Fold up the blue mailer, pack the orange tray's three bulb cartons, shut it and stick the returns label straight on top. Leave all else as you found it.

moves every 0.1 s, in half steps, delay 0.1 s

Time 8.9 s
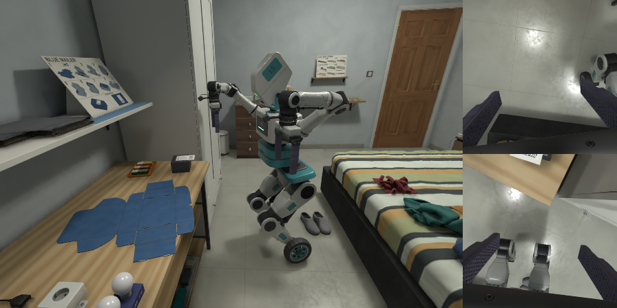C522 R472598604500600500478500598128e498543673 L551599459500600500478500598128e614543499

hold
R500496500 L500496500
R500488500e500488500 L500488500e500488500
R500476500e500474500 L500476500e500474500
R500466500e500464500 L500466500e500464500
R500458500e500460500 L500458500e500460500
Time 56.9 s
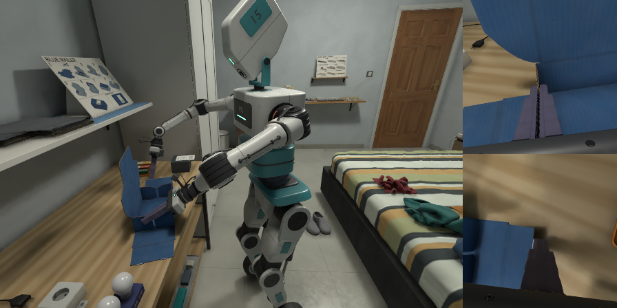C522 R382646531484587453480544588000e454559595 L408641433414546479477500597002e488567389

R514486445478506503500e508502512
R519476432492514513518
R513480448498524516500
R513492465499532513530
R512494475496534508500
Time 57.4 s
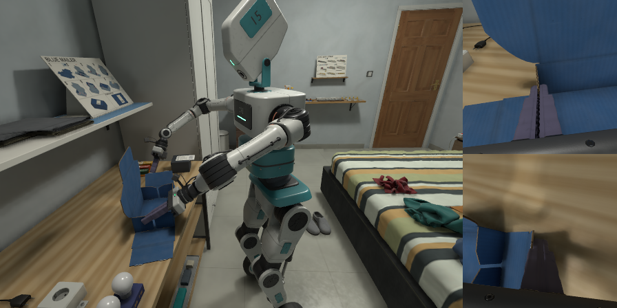C522 R385642519470579446488553584000e458558599 L408641433413545479476500597002e488568389

R513486477493532504538e511494512
R514484471489530505500e512510511
R511488481489534505510e515520512
R511490481483532504500
R510494479478530503511
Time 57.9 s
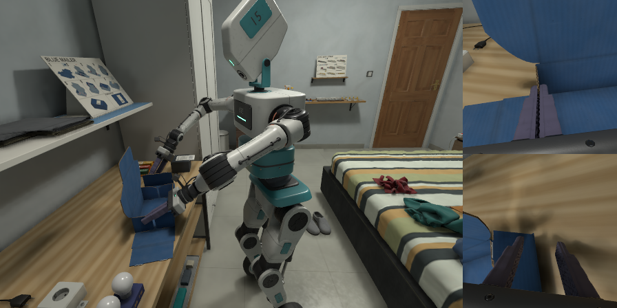C522 R389638514450573453511559580052e461558602 L408641432413545479476500597002e488568389

R512500478475528502500
R511500476475526502500
R508498466482516512500
R503494455492506524500
R501490454506496530500
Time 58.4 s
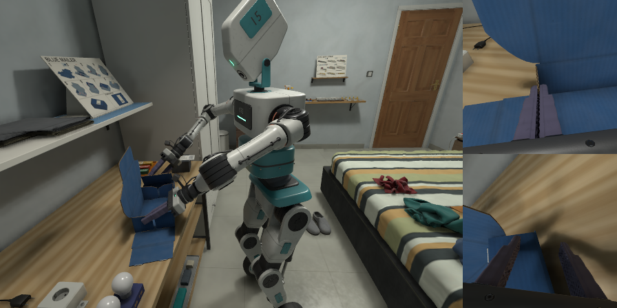C522 R392637507434558452521575563063e465569603 L408641433413544479476500597002e488568389

R498490461517490529495
R497492463522486526500
R497494463526486524492
R497492463529486522500
R500494464529486519497e472502466
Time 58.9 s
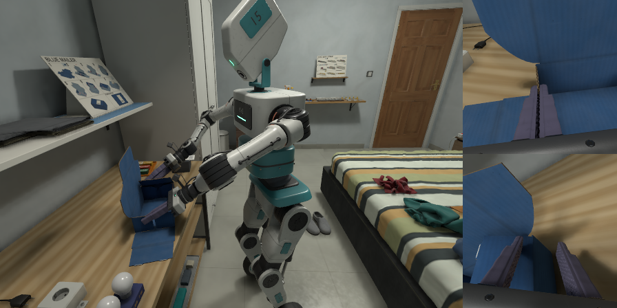C522 R392633496426548454495565576055e462577597 L408641433413544479476500597002e488568389

R500494464530488516500e470500462
R503498464532488515500e469498461
R503502476523492509500
hold
hold
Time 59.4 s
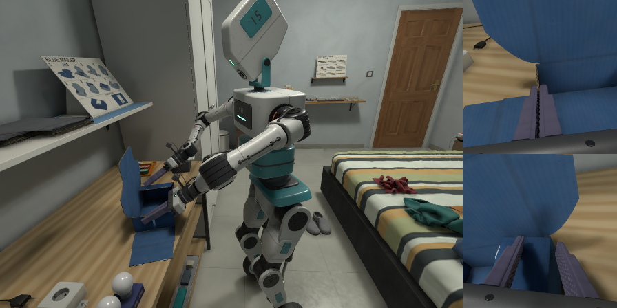C522 R393631488423548458479544587052e455577588 L408641433413544479476500597002e488568389

hold
R496508498514500503500
R495512496528500506500
R497512495532500505500
R495512496532500505497
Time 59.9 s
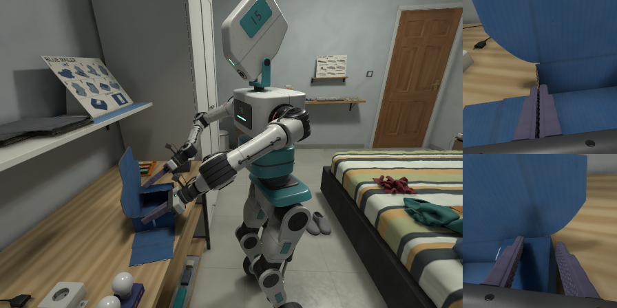C522 R392632487422551464478531592052e453577584 L408641433413544479476500597002e488568389

R495516496531500506500
R496520498531500506495
R497534502529502504500e484506458
R497548502524502503497e491514461
R497554502514500503500e501520476
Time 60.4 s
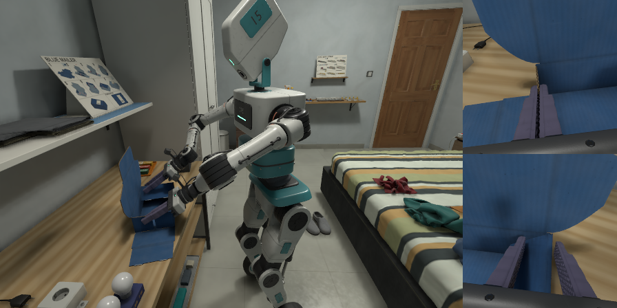C522 R392637486419554479477504597044e448579573 L408641433413544479476500597002e488568389

R498552508504500499483e506518491
R496530519
R496514522499498496490
R493500519501500497490
R494492509500500500481
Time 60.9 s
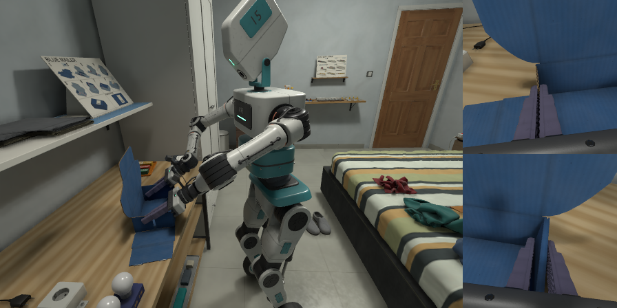C522 R391645490419555481477500597018e449581573 L408641433413544479477500597002e488568389

R495490503
R499492498
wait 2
R499496498
hold
L500516500
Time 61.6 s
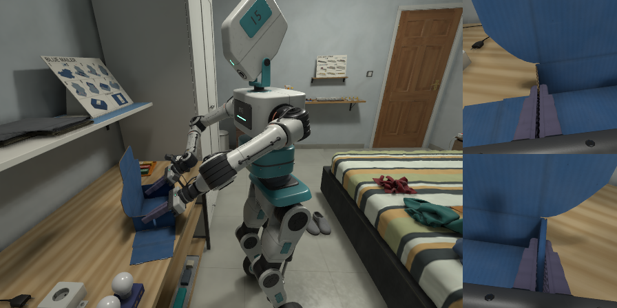C522 R391644491418555483479499598009e449581573 L408641434413544480477499597002e488568389

R496496508 L498516508
R491498518 L493516519
R488498525 L491516523
R488498525 L489516524
R489496524 L491516523
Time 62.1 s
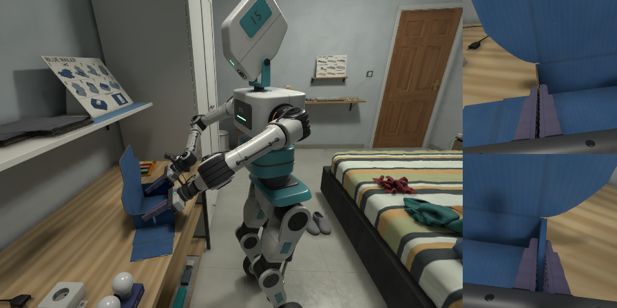C522 R389644495418555483479499598009e450580576 L406641438413544480477499597002e487569392

R491496523e505484526 L493516522
R494498513 L496516512
hold
R497496499
hold
R497500499497496499509 L499516498498500501522
R497512499
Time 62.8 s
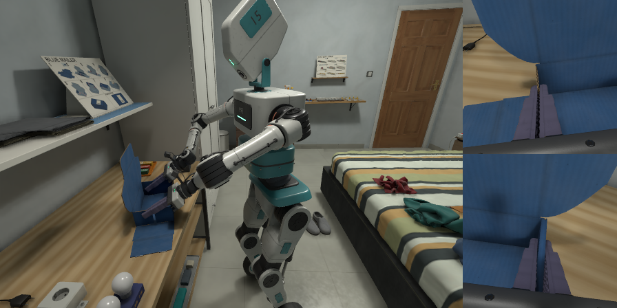C522 R388644499418555483479499598009e450578580 L405641442413544480477499597002e485571396

R497526499
R499532498 L501516497498502501500
R500540500
R502542499
R500548500 L503508501e497494502
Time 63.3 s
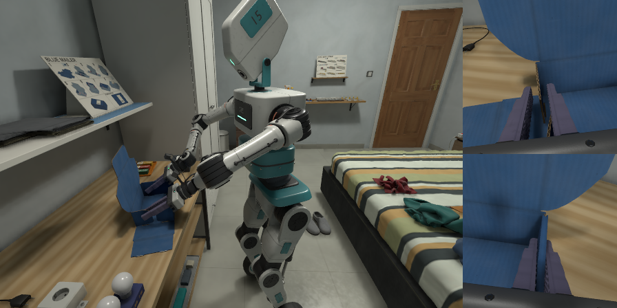C522 R387647499419555482478500598010e451579580 L405641442412544480477499597024e485571396

R500546500 L513472498e498476489
L521436496499500496497e503454469
L513438479503500486496e508438458
R495538503498502511509 L504468463505500475500
L497492449507500467500
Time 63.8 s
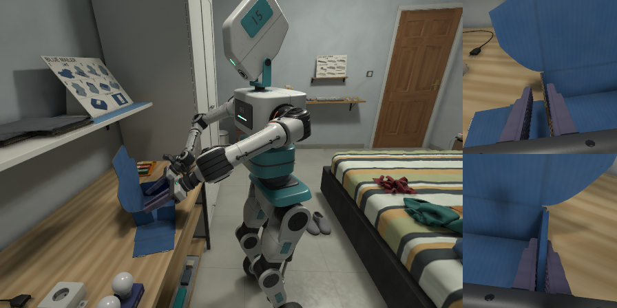C522 R388648499421559481477500597010e451579579 L409631440414548480477500597024e486562391

R497536502 L497504442509500463497
L496508440509500463500
L496508440509500463497e520450472
Re509528489 L496506440509500463500e515450483
L496508440509500463497
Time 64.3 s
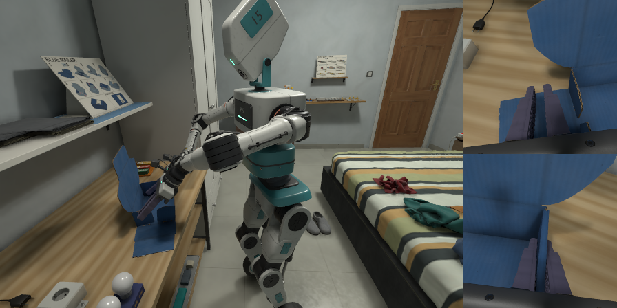C522 R388649499422559481477501597010e451579579 L409631424434574485477500597014e492548379

L501514440509500463500
L503520440509500463497
L508540432507500467500
L513560426506500472497
L514570431504500478500
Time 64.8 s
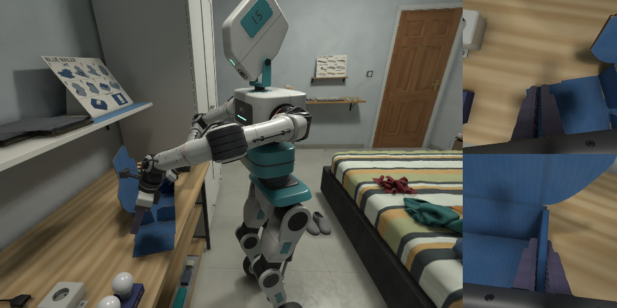C522 R388649499422559481477501597010e451579579 L410635407462592491477500597006e495544377

L511572445505500482500
L503566469502500489500e491534511
L498554489e493524512
L497532499e499512506
hold
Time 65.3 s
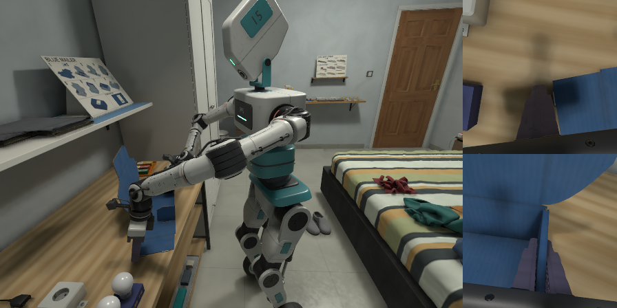C522 R388649499422559481477501597010e451578579 L413652395475597495477500597000e494554378

hold
hold
hold
hold
L494506499
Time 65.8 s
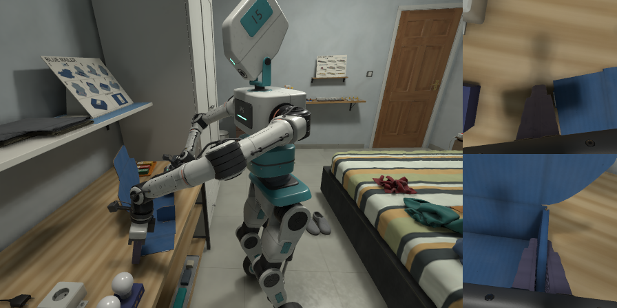C522 R388649499422559481477500597010e451578579 L413653395475597494477500597000e494555378

hold
L496506501
hold
hold
L496506501
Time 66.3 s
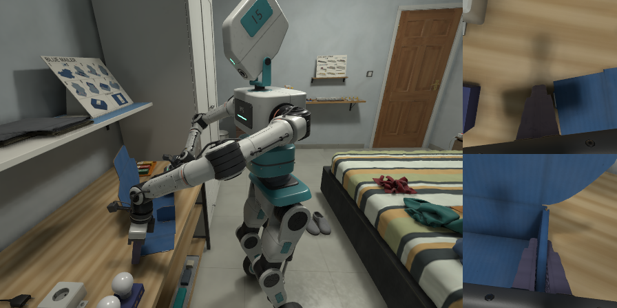C522 R388649499422559481477500597010e451578579 L413653395475597494477500597000e494555379

L501506509
L507506517500498500500
L503506519
L498504518
L496498515504500499500
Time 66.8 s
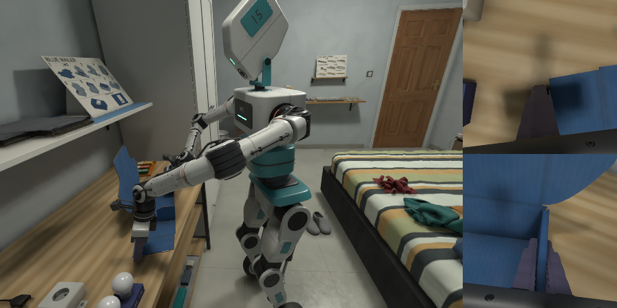C522 R388649499422559481477500597010e451578579 L414653397474596493476500597000e494554379

L496490508511500502500
L495484511522502504500
L496482512533502507500
L496482515537500509500
L493482519537500509500
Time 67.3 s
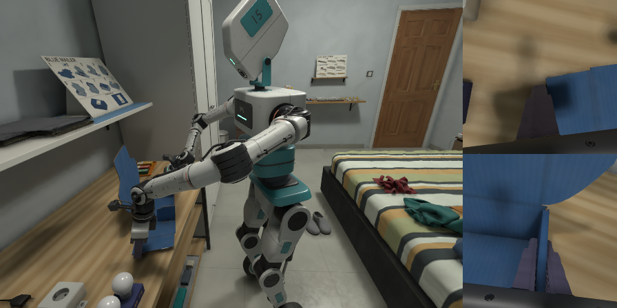C522 R388649499422559481477500597010e451578579 L414650398471596507477486596000e499555374

L491484523537500509500
L491488526537500509500
L489494534537502509500
L486500543536500510500e513536498
L483492557519494514500e512508492
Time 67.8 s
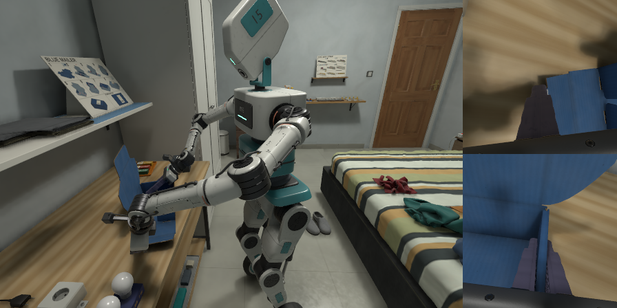C522 R388649499422559481477500597010e451578579 L413645401464585537479453586000e508563368

L482482577503488515518
L484486559494478513500
L492496532495470511530
L498498526500468507500e498472497
L498490530504468507540e507496496
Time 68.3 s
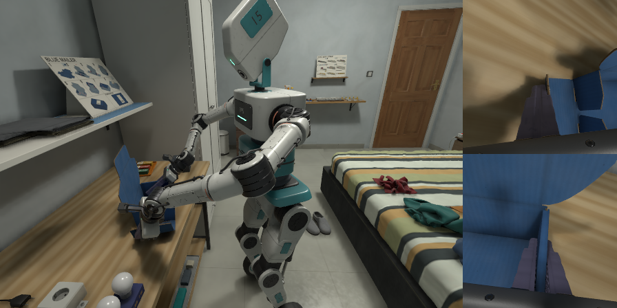C522 R388649499422560481477500597010e451579579 L411642413448578533472447580000e509558366

L499486534507468510525e516522494
L500488522507466510513
L499490520512468511500
L496496522518470512511
L497500524522472514500
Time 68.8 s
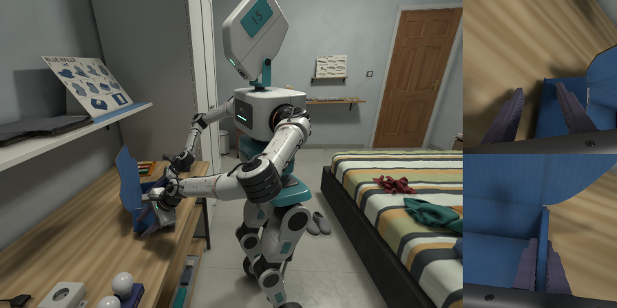C522 R388649499422560481476500597010e451578579 L412638420433572519454440565052e513564365

L496502522522472514500
L491500530511480517500
R495532503 L482496541498492523500
L478494546485504524500e487542528
L478494536473510518495
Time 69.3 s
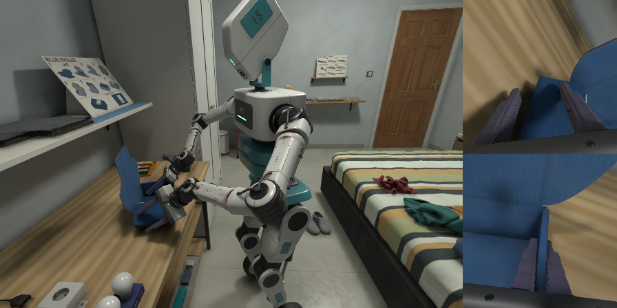C522 R388649499422560481476500597010e451578579 L410636428419557512454424547063e518581369

L479494531468512514500
L478494529466514511492
L479496531466514506500
L479494533464514504497
L480496535465514502500e455484526
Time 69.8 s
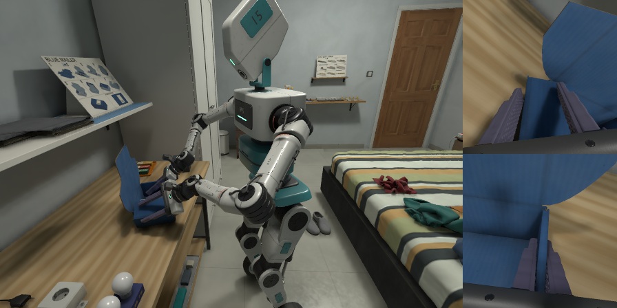C522 R388649499422560481476500597010e451578579 L406633437412548507471436571055e510584375

L482498534466512499500
L487500523474508498500
L492502510489504498500
hold
hold
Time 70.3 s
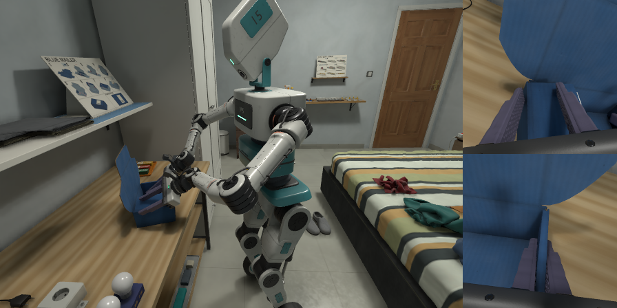C522 R388649499422560481476500597010e451578579 L403631444412548503479456587052e501581381

L494508502487500494500
L492512503473500492500
L492514503470500491500
L491514501470500491497e463484532
L491516501467500491500
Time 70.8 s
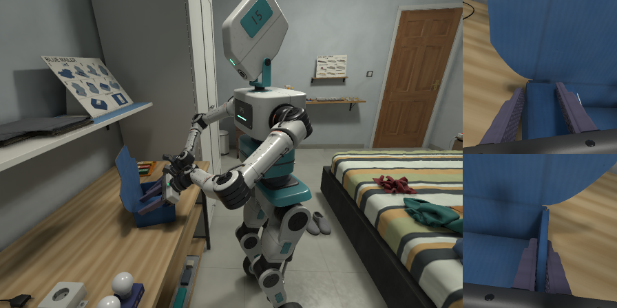C522 R388649499422560481476500597010e451578579 L402633445414552496478471593052e496579385

L492520503469500489500
L496534501473498492500
L496546498479498494495
L498550497488500496500
L499552496498502497483e501516512
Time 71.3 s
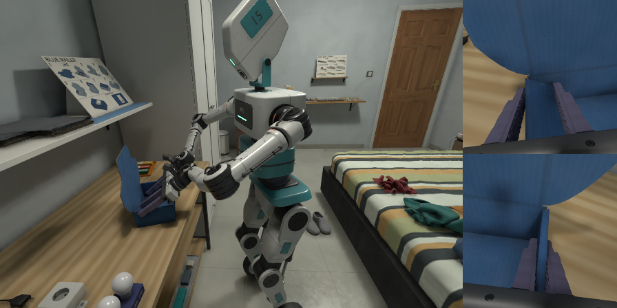C522 R388649499422560481476500597010e451579579 L401638445418554480476498597044e489579395

L501534483
L503518483503502498490
L501504483499498498490
L499500488499498498490
L498496489499498498490
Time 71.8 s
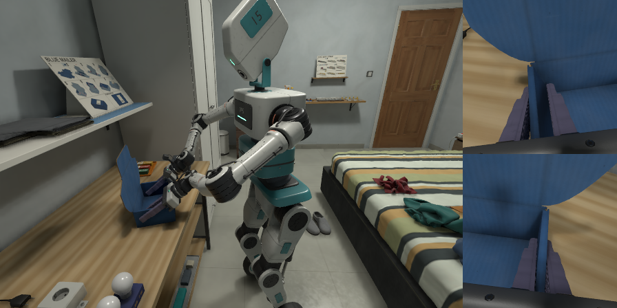C522 R388649498422560480476501597010e451579579 L402644442418554481477499597023e491580393

L496496491497498499490
L496498491496498501490
L494500492496500501490
L494502492496500498491
L496500493496500498491
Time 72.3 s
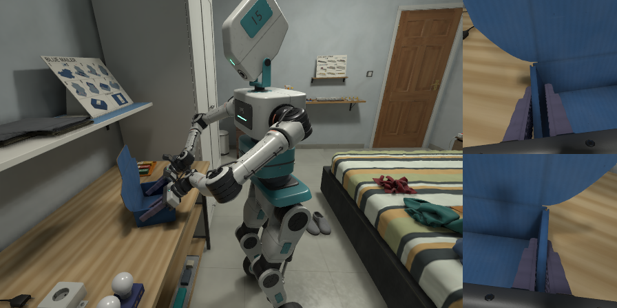C522 R388649498422560480476501597010e451578580 L403643441418554481476498597017e491580392

L495500496497500499492
L494502499498500501494
L494502499498500501495
L493502504498502501534
L491510518
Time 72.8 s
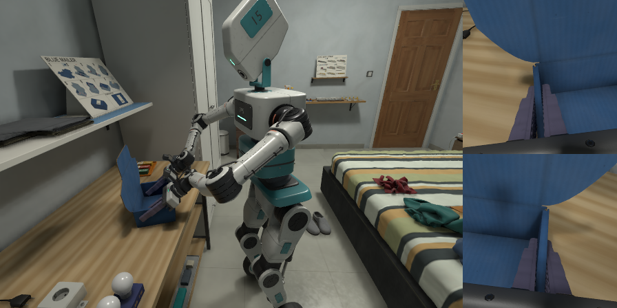C522 R388649498422560480476501597010e451578579 L403643440419555480476499597009e491580392

L488516529
L491516530
hold
L498508501500498500500
L499504496500498500490e497494499
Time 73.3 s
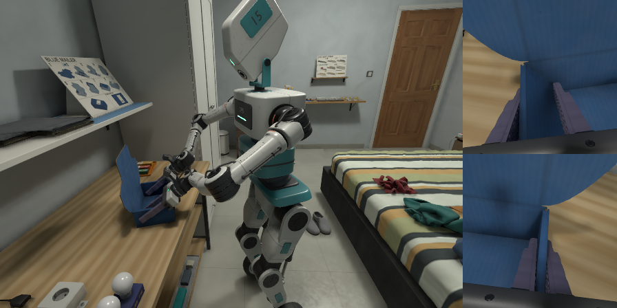C522 R388649499422560481477500597010e450579579 L401645445418554481477500597044e490582396

L501502483500500500490
L502498474499500498490
L501498480499500498474
L497496492500500500466
L498496497
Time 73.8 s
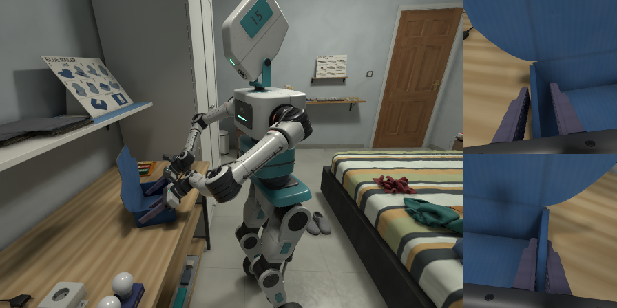C522 R388649498422560481476501597010e451579579 L402644441418554480477500597034e491580393

L496496498
hold
hold
hold
hold
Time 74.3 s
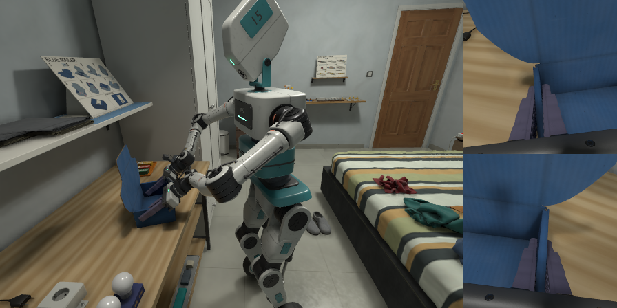C522 R388649498422560481476501597010e450579579 L402643440418554480476500597009e491580393

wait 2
L497518502500500500509
L497532502
L497544502
L497552502
L499544503e502514511
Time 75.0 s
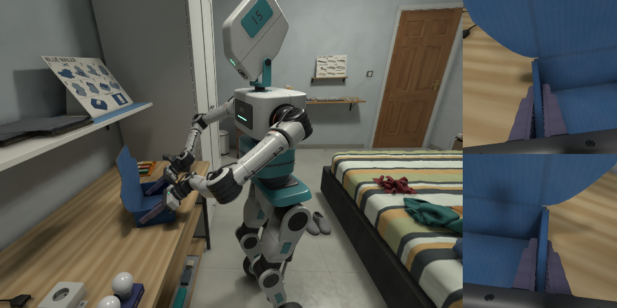C522 R388649498422560481476500597010e450579579 L402646440418554479476500597010e491582394

L499548503
L498546501
hold
L496540501498502508509
hold
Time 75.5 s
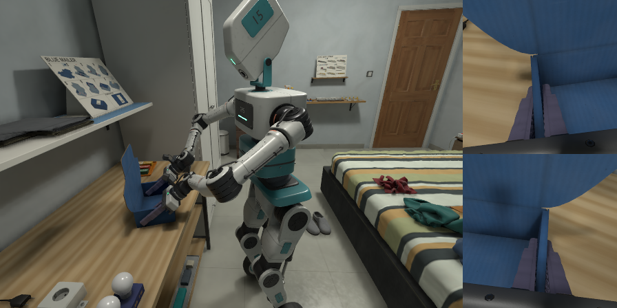C522 R388649498422559481476500597010e450579579 L403648440421558480476500597010e491581394

hold
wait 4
R496532505497502514516 L496536501498500511516
hold
hold
hold
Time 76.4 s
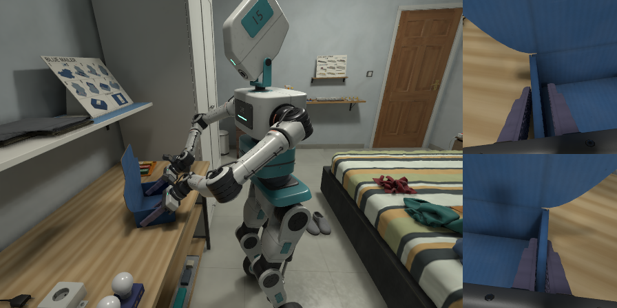C522 R388649498422559481476500597011e450579579 L403649441421559482477499597026e491581394

R496530505 L495532496493498512500
R498504504 L494506494
R499468503e502496506 L493470493
R505428504e498478516 L498428494
R514404503498502511495e498468523 L513404501497496509495e495462482
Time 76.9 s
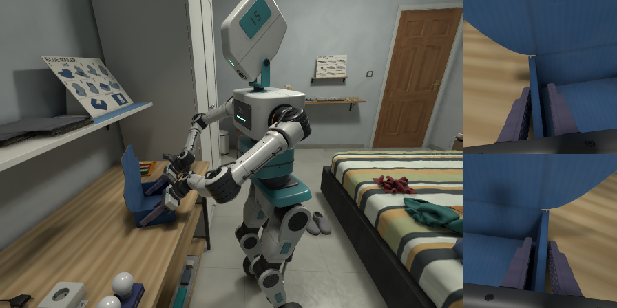C522 R388647499421559481477500597026e450578580 L402647441421558482477500597026e491580392

R523420506501502497500 L522422504501498497500e495458482
R526446507505500482489 L525450505503500483489e496460483
R528466506507498474500 L530468509506500472500e493462490
R532476505508498468494 L533474509508498468494e493464493
R534482504509500467500 L533480509508498466500e490466499
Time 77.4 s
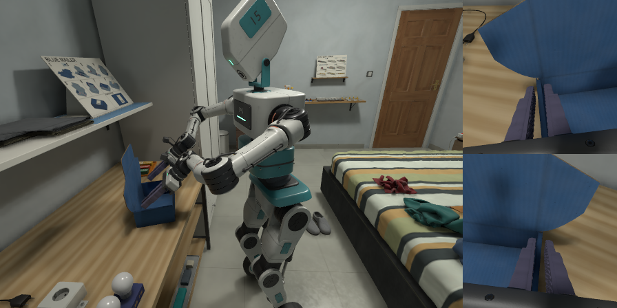C522 R394628500426566483477500597015e449567585 L408628442427565482477500597015e489569388

R529486504509500467500 L530488509508500466500e491470501
R521498503508498466500 L520500508508500466500
R512512504508500466492 L512512504508500466491
R506524501508500466500 L506522501508500466500
R504530499508500466500 L501530502509500467500
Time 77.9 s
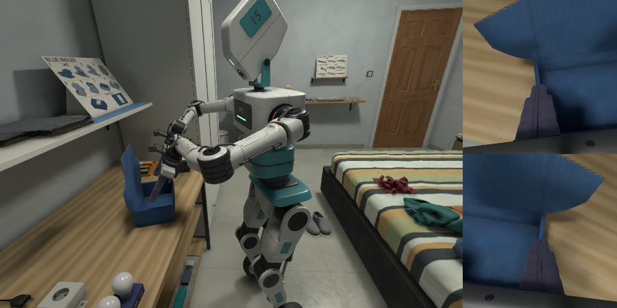C522 R401625501451586488476500597000e446559583 L415626444452587488476500597000e487562389

R502530499504500478500 L501532502507500478500
R500530500502500492500 L500530500
R501528502 L500526500
R500524500 L500524500
R498524501 L500526500
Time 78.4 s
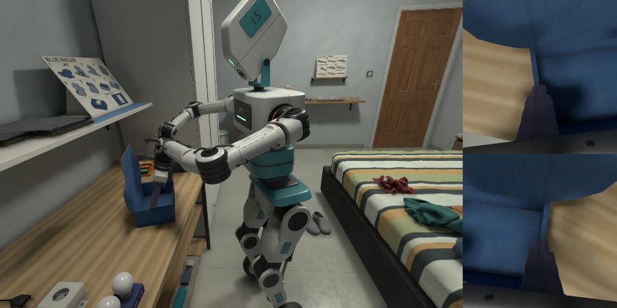C522 R402633501467594492476500597000e444561579 L415633444467594492476500597000e485564392

R498534501 L499534498
R498542501 L499544498
R498550501 L499552498499500496500
R498552501 L499554498
R498554501
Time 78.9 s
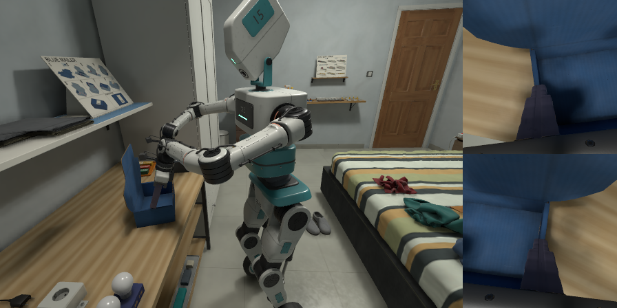C522 R402633501464593491476500597000e445562578 L415633445464593492476500597000e485565392

hold
hold
R498508504e499492503 L501514497e499494496
R498468511499500496520e502474513 L501478494504500495500e501476487
R492448534496500512500 L510456479512500499500
R491448559493500529540 L522446464521500506500
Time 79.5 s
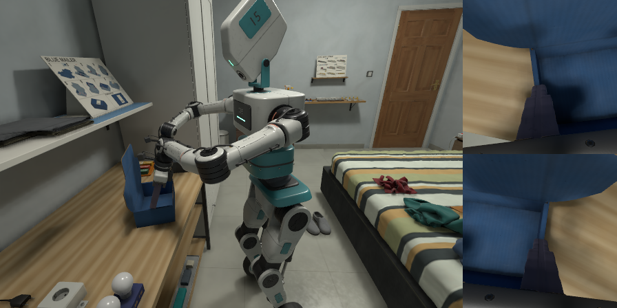C522 R401631502467594492476500597000e444560580 L415632444467594492476500597000e485563391

R487470574492502534540 L529468450527500508500
R478486579491502533540 L529488442530500509500
R465496581492502524525 L531492438532500508500
R452502583497504514500 L530488444531500506500
R437508583500508507500 L518494466519500504500
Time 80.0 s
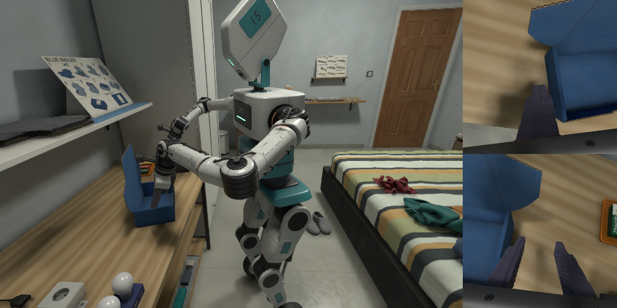C522 R396623522443581486477501597048e460557601 L422623430461591516477474594000e505564370

R432514582499508503500
R430516583500508500500e513488513 L498502501
R430512583500510500500
R428510579500510500500
R429514581502508499500
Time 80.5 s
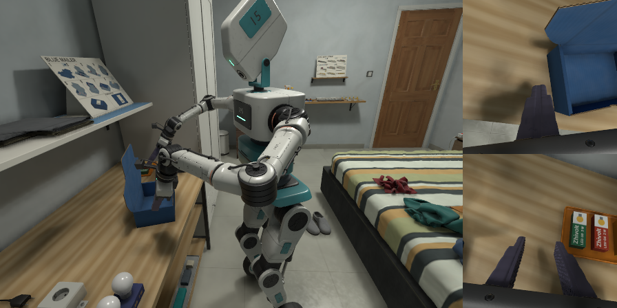C522 R377626545439579490485500599048e466555607 L425622426459588523478465591000e513565365

R431514580500508500500
R436512574501508502500
R461508545501506502500
hold
R500500500
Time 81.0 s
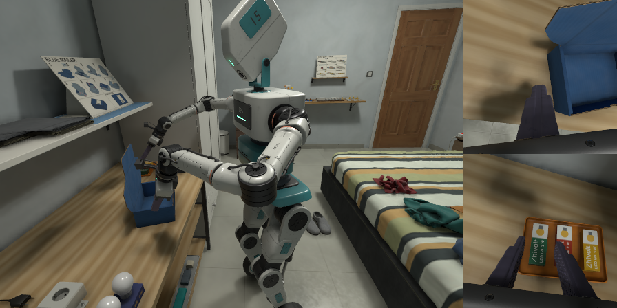C522 R361629564439579495491500600048e464556605 L424622426459588523477466591000e513565365

hold
hold
hold
R500500500 L503500501
L504498499
hold
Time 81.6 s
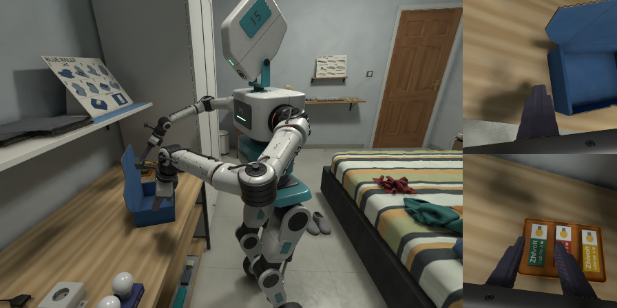C522 R361629564439579495492500600048e464556605 L425622426459588523477466591000e513565365

hold
hold
R490526499500498500500
R482550498500496500500
R481558496500496500500
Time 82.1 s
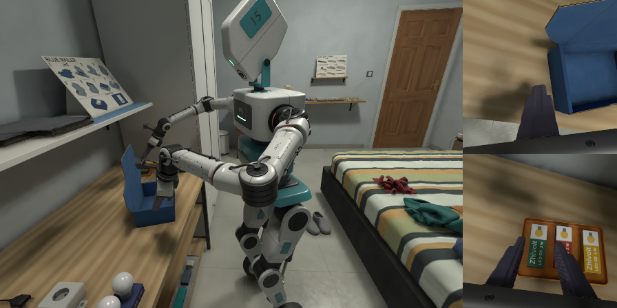C522 R359632564439579494491500600048e463557605 L425622426459588523477466591000e513564365

R482550498
R486542500500498500500
R487534499e486508483
R486530497
R486528497500500500497
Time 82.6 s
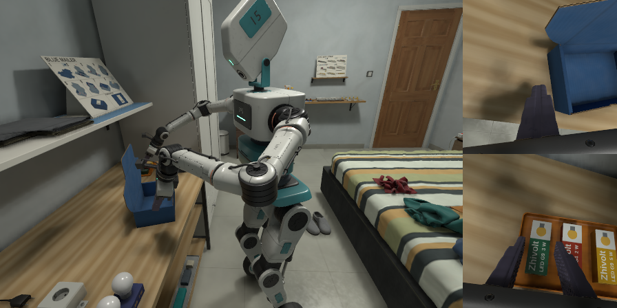C522 R355645564439579493489500599048e458562599 L425622426459588523477466591000e513564365

R492522498
R496510501
R498502501500500500497
hold
R500500500500500500497
